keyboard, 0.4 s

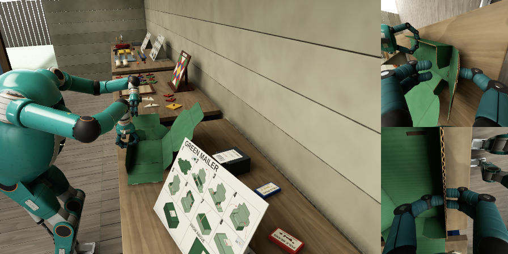R -332 668 1223, -2 98 18, -99 0 -13, 0, tips 0 -8 127, 12 7 129, -12 7 129. L -332 609 1442, 8 71 -70, -11 71 70, 44, tips 0 32 129, 12 -29 130, -12 -29 130. Base. Camera 1500, -1 42 91, 100 3 0

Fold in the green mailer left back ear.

R> f5 L> d7 r27 s53 k3 l1 z2
